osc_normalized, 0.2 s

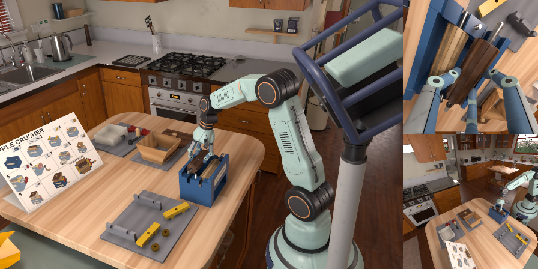R 406 -282 1086, 21 4 -98, 94 -27 19, 46, tips 0 -29 153, 25 19 150, -26 19 150. Base. Camera 194 823 1845, 15 -85 -50, -99 -17 -1

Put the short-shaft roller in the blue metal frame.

[-0.002, -0.008, -0.028, 0.000, 0.000, 0.000, 0.56, 0.000, 0.000, 0.000, 0.000, 0.000, 0.000, 0.000, 0.000, 0.000, 0.000, 0.000, 0.000]
